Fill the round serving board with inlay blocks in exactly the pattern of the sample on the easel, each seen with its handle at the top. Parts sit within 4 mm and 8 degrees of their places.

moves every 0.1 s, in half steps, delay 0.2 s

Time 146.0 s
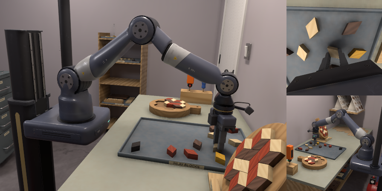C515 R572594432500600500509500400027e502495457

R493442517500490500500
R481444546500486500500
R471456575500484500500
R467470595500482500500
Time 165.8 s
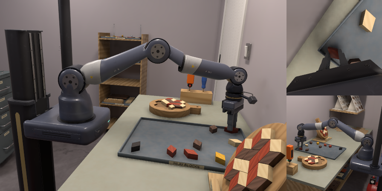C515 R600594472505600495431500427027e515513479

R485440511500490500500
R461442531500486500500
R437454550500484500500
R424470562500482500500
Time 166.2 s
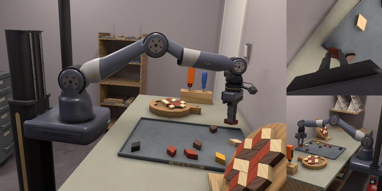C515 R598584474505600495435500424027e513508480

R419482568500482500500
R414492569501482502500
R416496568501482502500
R416498568501482502500
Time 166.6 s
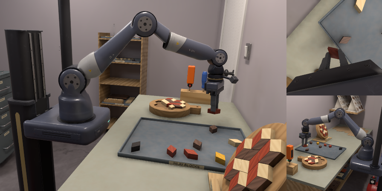C515 R582578489506600496446500416027e501489486

R414498572500482500500
R413498570500482500500
R414498569501482502500
R416500568501482502500
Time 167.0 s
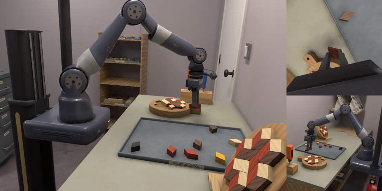C515 R562578507507600497460500409027e486475494

R417502567500482500500
R426502561500482500500
R439502552501482502500
R450504541501484502500
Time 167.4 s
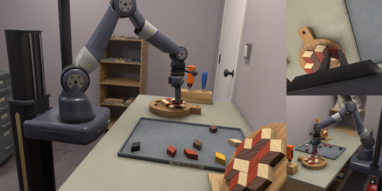C515 R547579520507600498471500404027e478470498

R462506530500488500500
R476506518500492500500
R489506508501494502500
R496504501
